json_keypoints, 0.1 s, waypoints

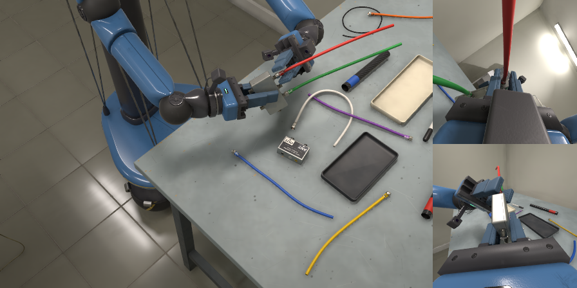R 562 -128 173, 60 80 -7, 80 -59 12, 24. L 575 -106 227, 21 -94 26, -69 5 72, 21. Base. Camera 876 -720 932, -35 44 -83, 79 61 -1
{"right": {"points": [490.0, -223.3, 181.3, 544.4, -114.6, 170.5, 579.5, -140.6, 175.8]}, "left": {"points": [549.7, 7.4, 195.5, 560.2, -104.8, 241.5, 588.9, -106.7, 211.7]}, "base": [0.0, 0.0, 0.000]}

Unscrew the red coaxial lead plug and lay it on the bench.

{"right": {"points": [489.9, -223.2, 181.2, 553.5, -121.3, 172.1, 570.1, -133.6, 174.6]}, "left": {"points": [549.2, 7.8, 196.5, 567.5, -105.4, 233.4, 581.5, -106.1, 218.5]}, "base": [0.1, -0.2, 0.000]}
